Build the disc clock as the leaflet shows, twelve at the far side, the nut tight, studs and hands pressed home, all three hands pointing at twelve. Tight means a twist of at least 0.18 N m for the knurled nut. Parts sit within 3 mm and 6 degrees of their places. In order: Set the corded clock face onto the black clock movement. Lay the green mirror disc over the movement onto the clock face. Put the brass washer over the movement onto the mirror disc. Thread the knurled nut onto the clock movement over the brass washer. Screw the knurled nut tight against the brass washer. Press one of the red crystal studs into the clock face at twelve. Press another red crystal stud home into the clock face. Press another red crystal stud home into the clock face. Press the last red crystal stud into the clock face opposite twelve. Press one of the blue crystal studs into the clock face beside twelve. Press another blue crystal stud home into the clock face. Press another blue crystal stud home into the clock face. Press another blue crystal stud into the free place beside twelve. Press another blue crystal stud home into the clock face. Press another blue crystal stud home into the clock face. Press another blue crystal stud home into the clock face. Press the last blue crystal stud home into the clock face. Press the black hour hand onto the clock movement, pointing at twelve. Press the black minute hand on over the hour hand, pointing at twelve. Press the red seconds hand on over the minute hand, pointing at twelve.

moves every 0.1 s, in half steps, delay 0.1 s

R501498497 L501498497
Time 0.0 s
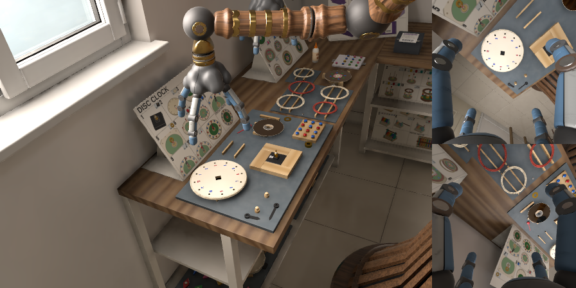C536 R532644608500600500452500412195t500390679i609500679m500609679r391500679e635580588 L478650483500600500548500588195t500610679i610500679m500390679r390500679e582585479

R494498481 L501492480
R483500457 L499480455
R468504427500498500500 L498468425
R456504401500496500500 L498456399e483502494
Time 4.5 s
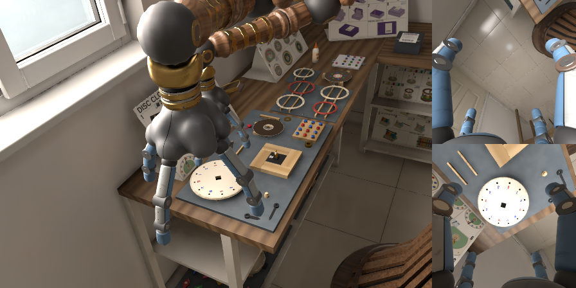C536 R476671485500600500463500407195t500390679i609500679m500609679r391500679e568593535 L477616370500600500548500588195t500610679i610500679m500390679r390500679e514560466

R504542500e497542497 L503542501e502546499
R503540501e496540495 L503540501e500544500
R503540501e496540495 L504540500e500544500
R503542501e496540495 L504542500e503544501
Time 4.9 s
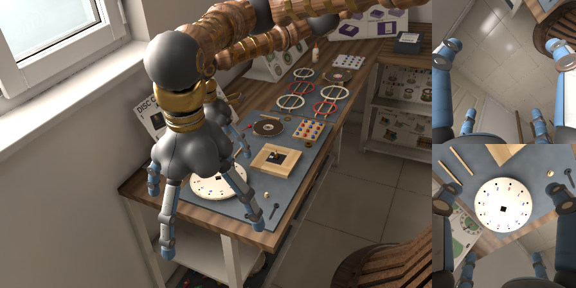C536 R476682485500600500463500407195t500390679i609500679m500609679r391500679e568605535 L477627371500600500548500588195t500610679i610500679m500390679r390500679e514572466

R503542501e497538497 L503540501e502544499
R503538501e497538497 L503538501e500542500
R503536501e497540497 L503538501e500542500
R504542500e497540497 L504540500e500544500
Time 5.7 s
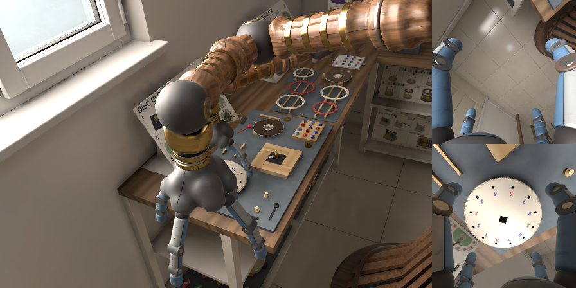C536 R476699485500600500463500407195t500390679i609500679m500609679r391500679e568621535 L477644371500600500548500588195t500610679i610500679m500390679r390500679e514588466

R503506501 Le500512500
hold
hold
hold
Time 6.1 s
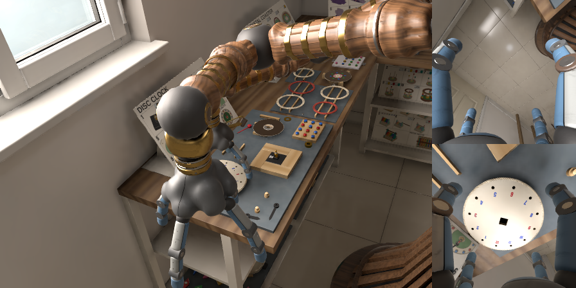C536 R476700485500600500463500407195t500390679i609500679m500609679r391500679e567625535 L477646371500600500548500588195t500610679i610500679m500390679r390500679e514591466

hold
R501514502
R501528504
R503532503
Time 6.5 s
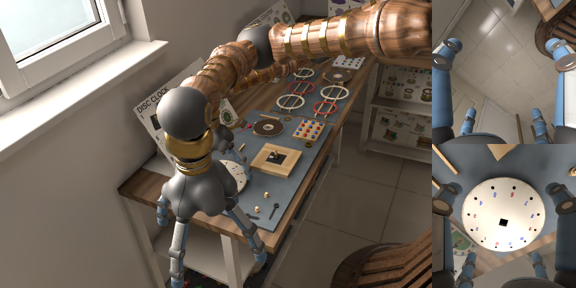C536 R475703485500600500463500407195t500390679i609500679m500609679r391500679e567625535 L477646371500600500548500588195t500610679i610500679m500390679r390500679e514591466

R503528501
R503522501
R503518501
R502510499499500503500
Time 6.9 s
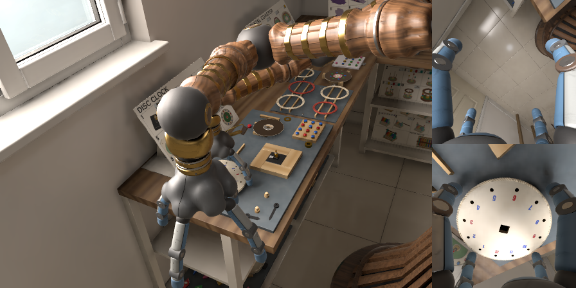C536 R475709486500600500463500407195t500390679i609500679m500609679r391500679e568627533 L477646371500600500548500588195t500610679i610500679m500390679r390500679e514591466

hold
hold
Rt500503500i498500500m500497500r502500500
Rt500508500i492500500m500492500r508500500
Rt500506501i497500501m500497501r503500501
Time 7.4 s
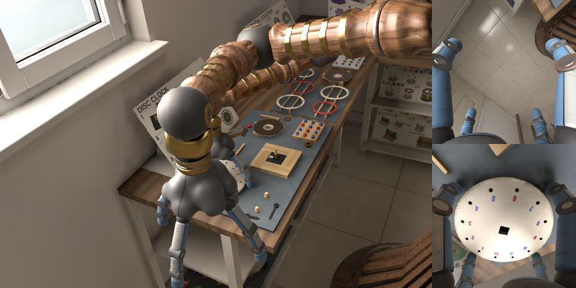C536 R475710485500600500463500407195t500391679i609500679m500609679r391500679e569628533 L477646371500600500548500588195t500610679i610500679m500390679r390500679e514592466

Rt500509503i485500504m500486504r515500504
Rt500518504i471500505m500471505r529500505
Rt500526504i460500504m500459504r540500504
Ri461500504m500461504
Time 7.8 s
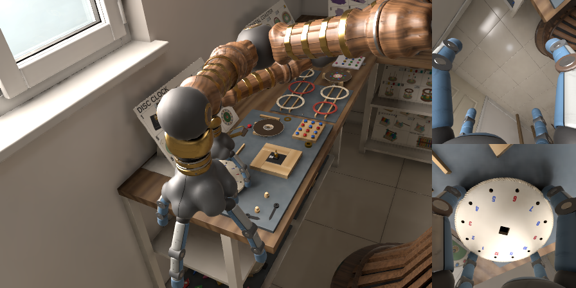C536 R475710485500600500463500407185t500398680i602500680m500602680r398500681e569628533 L477646371500600500548500588195t500610679i610500679m500390679r390500679e514592466

Rm500462504
R504498500
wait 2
R503490501
R505480502500502500500
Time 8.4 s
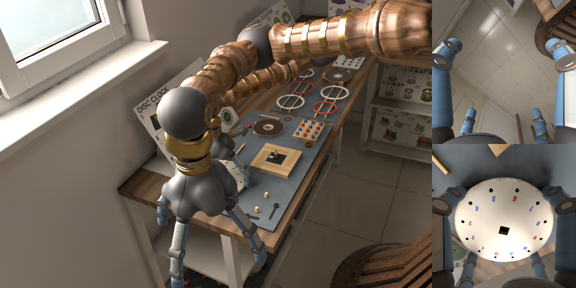C536 R476709485500600500463500407184t500398680i602500680m500601680r399500681e569628533 L477646371500600500548500588195t500610679i610500679m500390679r390500679e514592466

R516464507500510500500
R531450513500518500500 L504498500
R559448524500528500500
R586456532500536500500e562538553
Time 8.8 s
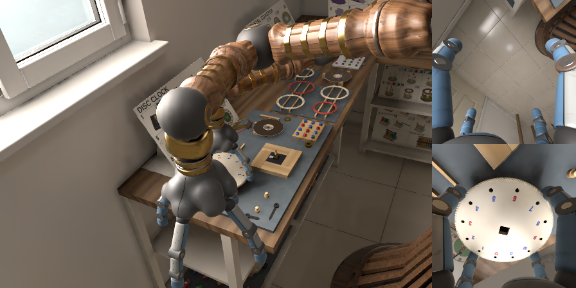C536 R480701488499600500454500411184t500398680i602500680m500601680r399500681e571629537 L477646371500600500548500588195t500610679i610500679m500390679r390500679e514592466

R604474538499538498500
R610490542499538498500
R612500543499536498500
R612502541501536497500
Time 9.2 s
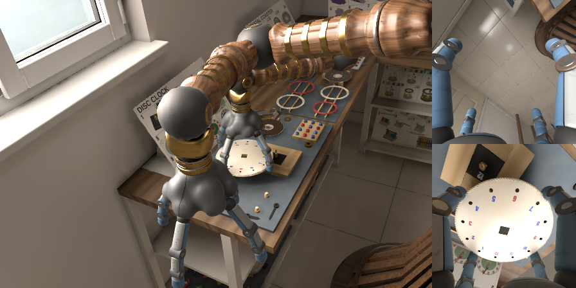C536 R501696496498600500431498428184t500398680i602500680m500601680r399500681e589640548 L477646371500600500548500588195t500610679i610500679m500390679r390500679e514592466

R606502537500534496500e589538522
R593500534500530496500e570510545
R570500528501522497500e544490551
R546502518500514496500e524484542
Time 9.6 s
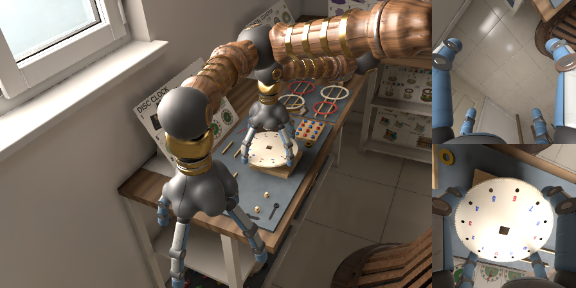C536 R522696504498600500415498447184t500398680i602500680m500601680r399500681e610650554 L477646371500600500548500588195t500610679i610500679m500390679r390500679e514592466

R523500508e505486524
R509500501499502498500e496492510
Re494496502
hold
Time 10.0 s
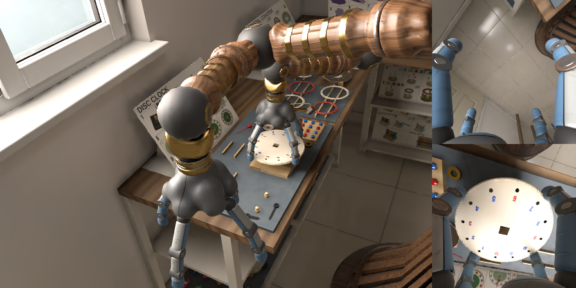C536 R526697506499600500413499451184t500398680i602500680m500601680r399500681e614648560 L477646371500600500548500588195t500610679i610500679m500390679r390500679e514592466

R503502501499500498500
R503516501
R503528501
R503532501
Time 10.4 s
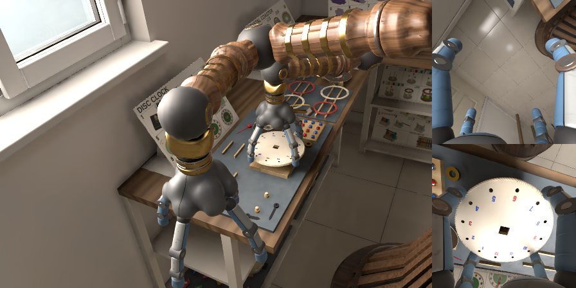C536 R526699506500600500413500451184t500398680i602500680m500601680r399500681e614648559 L477646371500600500548500588195t500610679i610500679m500390679r390500679e514592466

R502528499
R502522499502500499500
R502516499i462499504r538499504
R502510499
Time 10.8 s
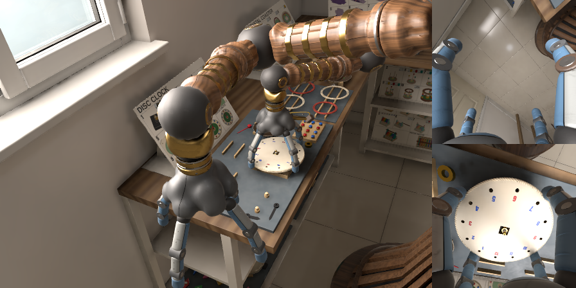C536 R526706506500600501413501451184t500398680i602500680m500601680r399500681e616649558 L477646371500600500548500588195t500610679i610500679m500390679r390500679e514592466

R502508499
hold
hold
hold
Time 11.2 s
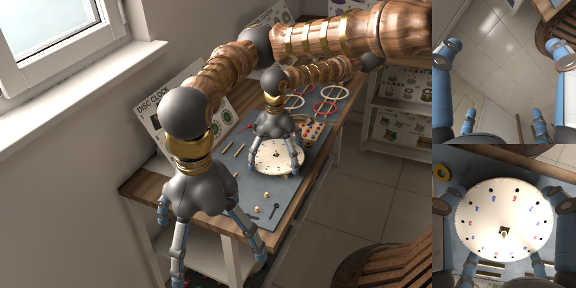C536 R526707506500600500413501451184t500398680i602500680m500601681r399499681e616650557 L477646371500600500548500588195t500610679i610500679m500390679r390500679e514592466

R503504501
R503510501t500518503i471499504m501472504r529499504
Rt500506501i490500502m500491502r510500502
Rt500499500i501500500m500501500r499500500
R502500499t500499500i501500500m500501500r499500500
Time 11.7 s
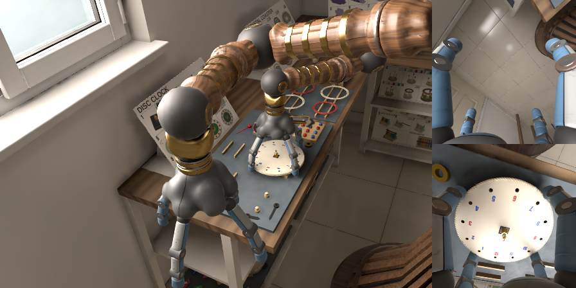C536 R526709506500600500413500451185t500398680i602500680m500602680r398499680e616650557 L477646371500600500548500588195t500610679i610500679m500390679r390500679e514592466

Rt500499501i501500501m500501501r499500501
Rt500499501i501500501m500501501r499500501
Rt500497501m500501501
Rt500498500
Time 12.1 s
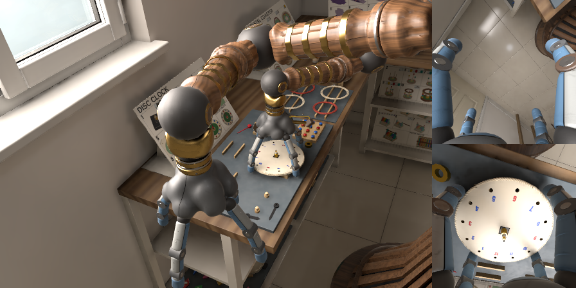C536 R526709506500600500413500451191t500395681i605500681m500605681r395499681e616650557 L477646371500600500548500588195t500610679i610500679m500390679r390500679e514592466

Rt500497500i501500500m500501500r499500500
Rt500498499m500501499
Ri502500499m500502499r498500499
Rt500499499i502500499m500503499r497500499
Ri503500499m500503499
R502496499t500502499i500500499m500500499r500501499
R502478499t500508499i493500499m500493499r507500499
R502460506t500512499i489500499m500490499r510500499
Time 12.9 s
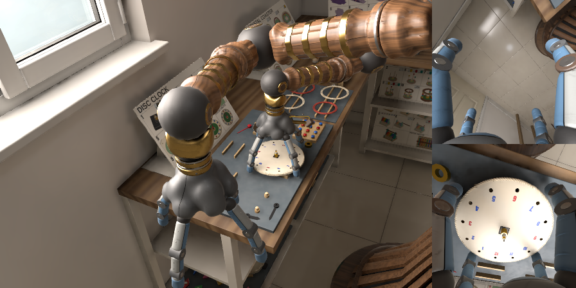C536 R526709506500600501413501451195t500391680i608500680m500608680r392500680e616650557 L477646371500600500548500588195t500610679i610500679m500390679r390500679e514592466

R503466529501504504500t500511499i490500499m500490499r510500499
R503482557502508506500t500508500i489500500m500489500r510500500e522490528
R504494589503512507500t500506500i488500500m500488500r511500500e536490535
R502498611504514509500t500505500i488500500m500488500r511500500e547492537
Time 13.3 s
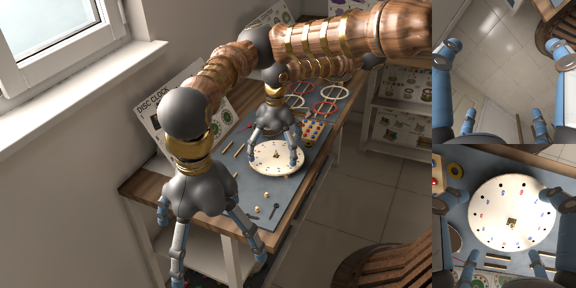C536 R526702513498600502412499453170t500405679i595500679m500595679r405500679e618649561 L477646371500600500548500588195t500610679i610500679m500390679r390500679e514592466

R502498622504516509500t500506500i488500500m500488500r511500500e552492533
R503498624504516509500t500507500i490500500m500489500r511500500e549488530
R504498617504516509500t500508500i495500500m500495500r504500500e544488528
R503498604504514509500t500508500i496500500m500496500r504500500
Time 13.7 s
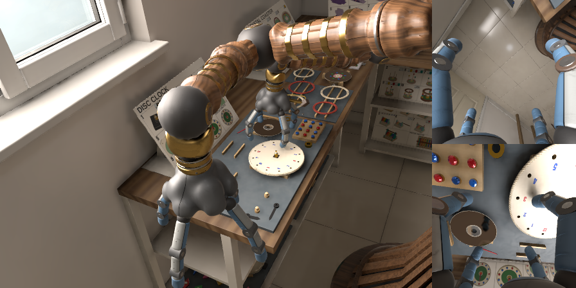C536 R526702539491600504407494464148t500413679i580500679m500580679r419500679e630647568 L477646371500600500548500588195t500610679i610500679m500390679r390500679e514592466

R501500577505510507500t500502500i499500500m500499500r501500500
R502502549504508505500t500502501i490500500m500489500r510500500
R502500521t500501500i498500500m500498500r502500500
Rt500505500m500499500r502500500
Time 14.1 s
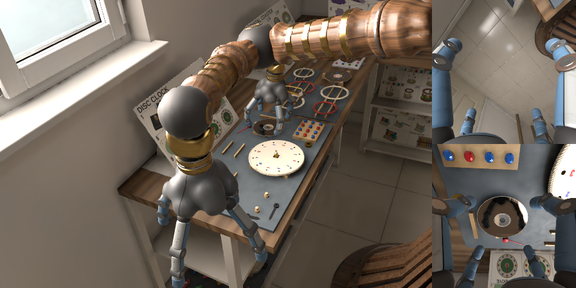C536 R525703556487599507405489471137t500419679i576500679m500575679r423500679e636646572 L477646371500600500548500588195t500610679i610500679m500390679r390500679e514592466

Rt500505500
Rt500503500i496500500m500497500r505500500
Rt500509500i484500499m500485499r516500499
Rt500502500i498500500m500498500r502500500
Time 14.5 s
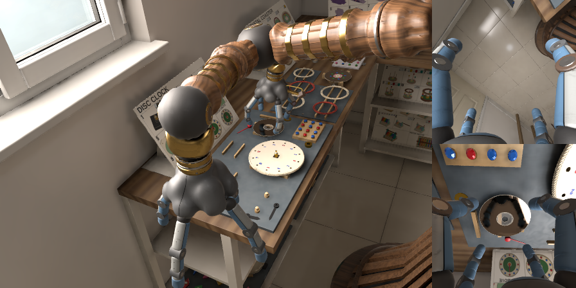C536 R525703557486599508405489472130t500424679i574500679m500574679r426500679e637646572 L477646371500600500548500588195t500610679i610500679m500390679r390500679e514592466

Ri505500500m500505500r494500500
Rt500497500
hold
hold
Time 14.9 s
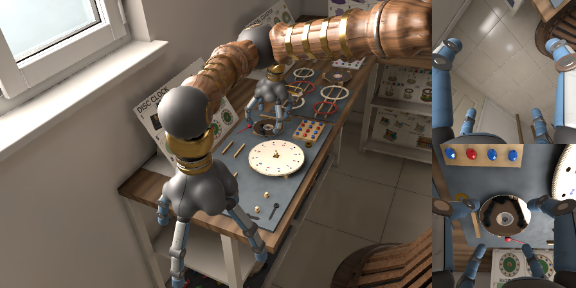C536 R525703557486599508405489472127t500426679i572500679m500572679r427500679e637646572 L477646371500600500548500588195t500610679i610500679m500390679r390500679e514592466

R501500497
Rm500501500
R499498498
R499498498
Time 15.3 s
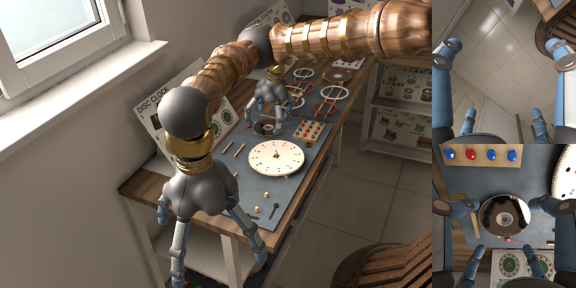C536 R525703557486599508405489472129t500426679i574500679m500574679r425500679e637646572 L477646371500600500548500588195t500610679i610500679m500390679r390500679e514592466

hold
hold
R504514499
R505528496
R503530497
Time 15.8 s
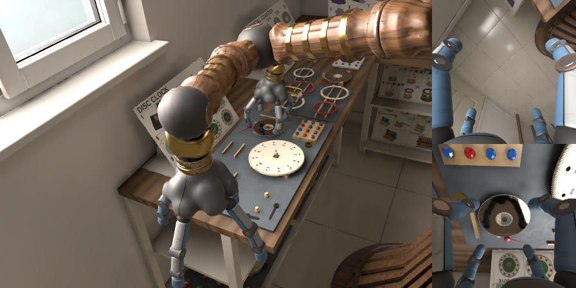C536 R525704557486599508405489472129t500426679i574500679m500574679r425500679e637646571 L477646371500600500548500588195t500610679i610500679m500390679r390500679e514592466

R498522501
R491512506
R484502509
R480500510i500502500
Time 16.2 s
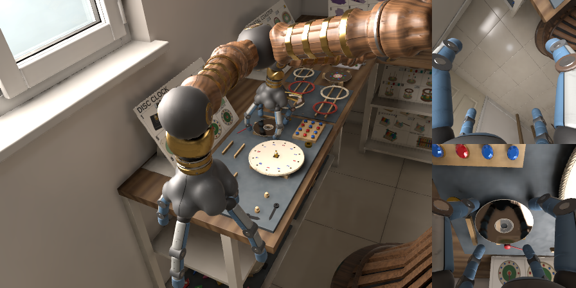C536 R524709557487599508405489472129t500426679i575498679m500574679r425500679e637647570 L477646371500600500548500588195t500610679i610500679m500390679r390500679e514592466

R482500509
R490500506
R496498501i498503501
R506496498
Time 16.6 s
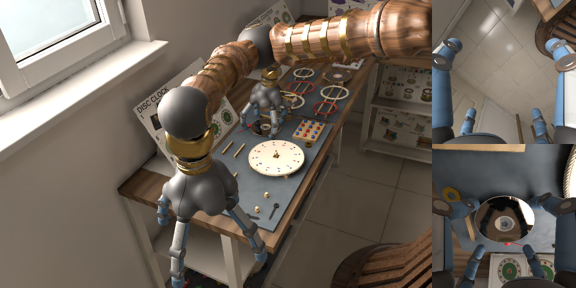C536 R521709559487599507405490472129t500426679i576498678m500574679r425500679e633646571 L477646371500600500548500588195t500610679i610500679m500390679r390500679e514592466

R512494493i498502501
hold
Ri500499500
hold
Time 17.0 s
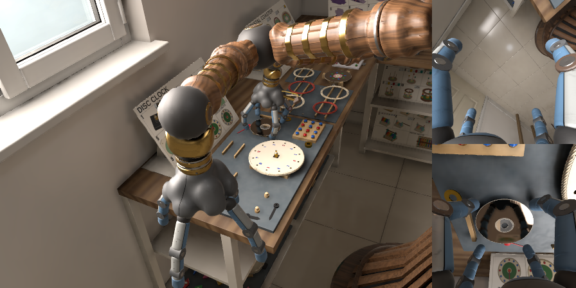C536 R522708558486599508405489472129t500426679i574501679m500574679r425500679e635646570 L477646371500600500548500588195t500610679i610500679m500390679r390500679e514592466

hold
R502490499
R502482499499500498500e491488510
R502482499494500490500e472480516
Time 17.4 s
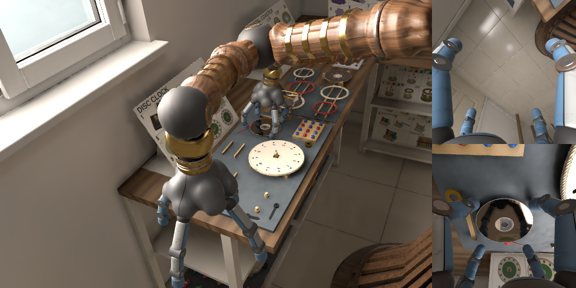C536 R522707558486599508405489472129t500426679i574500679m500574679r425500679e634646570 L477646371500600500548500588195t500610679i610500679m500390679r390500679e514592466

R501486502488500481500
R497490499488500481500
R499492498490500485500
R501494497
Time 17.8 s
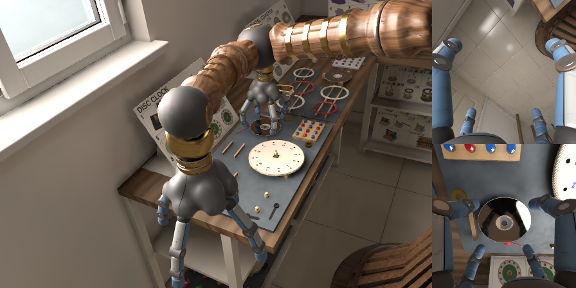C536 R522705558500600500404500472129t500426679i575500679m500574679r425500679e626641573 L477646371500600500548500588195t500610679i610500679m500390679r390500679e514592466

hold
R502498499500500500500
hold
R502502499
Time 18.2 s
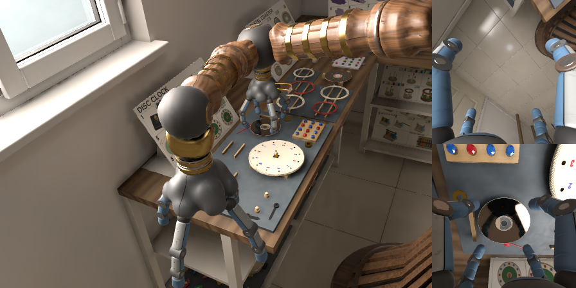C536 R522705558501600499404500472129t500426679i575500679m500574679r425500679e625641573 L477646371500600500548500588195t500610679i610500679m500390679r390500679e514592466

R502512499503500501500
R502522499
R501524497
R501522497501500502500
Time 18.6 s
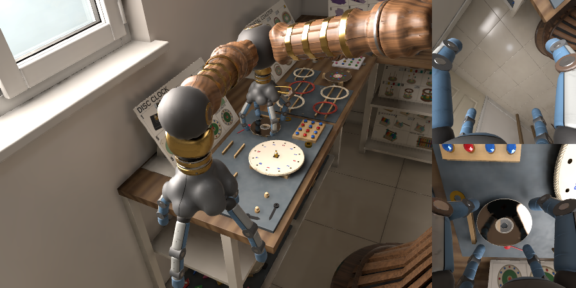C536 R522708558501600500404500472129t500426679i575500679m500574679r425500679e625642573 L477646371500600500548500588195t500610679i610500679m500390679r390500679e514592466

R502516499
R502508499
R502504499
Rt500503500i498500500m500497500r503500500
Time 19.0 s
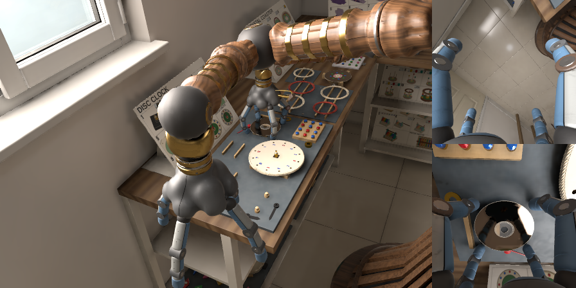C536 R522711558500600500404500472129t500426679i575500679m500574679r425500679e626643571 L477646371500600500548500588195t500610679i610500679m500390679r390500679e514592466

Rt500505500i495500500m500495500r505500500
Rm500495500r505500500
Rt500505500m500495500
Rt500505500m500495500r505500500
Rr505500500
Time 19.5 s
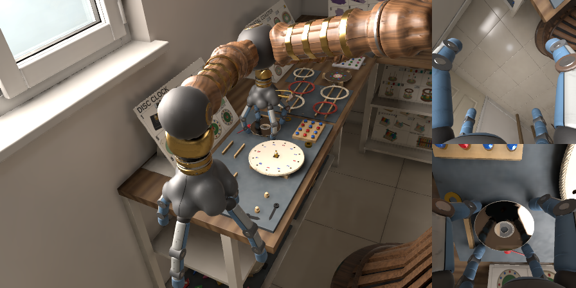C536 R522711558500600500404500472119t500431679i574500679m500570679r426500679e626643571 L477646371500600500548500588195t500610679i610500679m500390679r390500679e514592466

Rt500501500i497500500m500498500r503500500
Rt500504499i492500499m500493499r507500499
Rt500506499i489500499m500490499r510500499
Ri491500500m500489499r508500500
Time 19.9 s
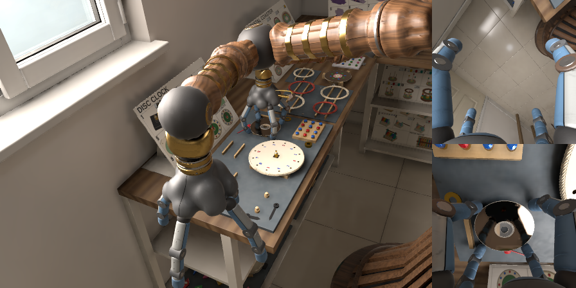C536 R522711558500600500404500472116t500433679i571500679m500569679r430500678e626643571 L477646371500600500548500588195t500610679i610500679m500390679r390500679e514592466

Rt500509499m500488499r507500500
Ri495500500m500487499r506500500
Rm500488499
R503500497t500508499
R503492497
R503482497
R501464487
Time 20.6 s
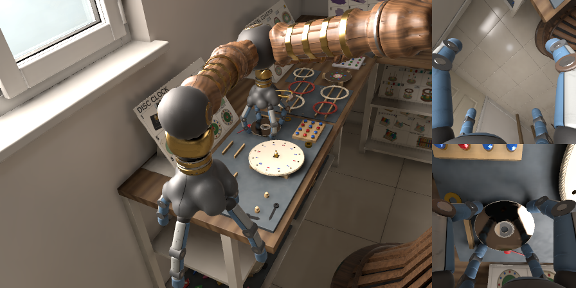C536 R522711558500600500404500472115t500433679i569500679m500568679r433500679e626643571 L477646371500600500548500588195t500610679i610500679m500390679r390500679e514592466

R503450471e486488508
R505440442e482492503
R508440417e475500493
R508460397e471510477
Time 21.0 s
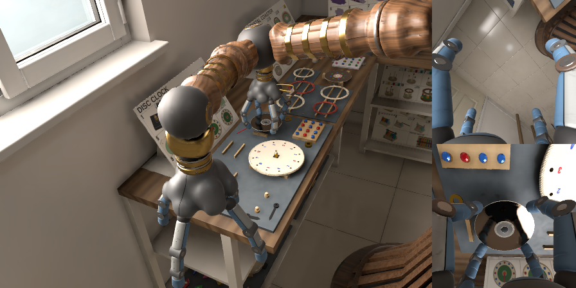C536 R523701552499600500404499472115t500433679i569500679m500568679r433500679e625642572 L477646371500600500548500588195t500610679i610500679m500390679r390500679e514592466

R508482387e467502483
R509496382e460492492
R509498384e453480502
R508500391e453486491
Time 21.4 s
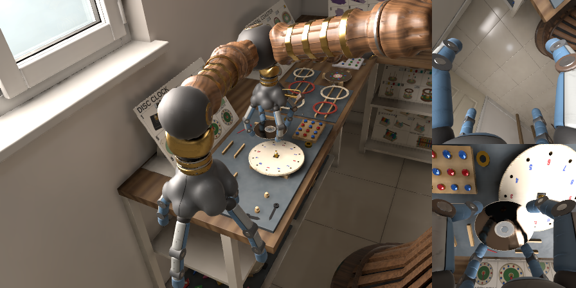C536 R525696528500600501404500472115t500433679i569500679m500568679r433500679e619643569 L477646371500600500548500588195t500610679i610500679m500390679r390500679e514592466

R509500404e462502474
R507508432e476510473
R504512462
R503508486
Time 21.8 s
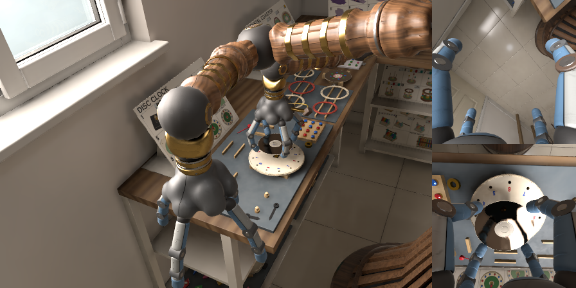C536 R526696508500600501404500472115t500433679i569500679m500568679r433500679e611642565 L477646371500600500548500588195t500610679i610500679m500390679r390500679e514592466

Rm499488499
R501500502
hold
hold
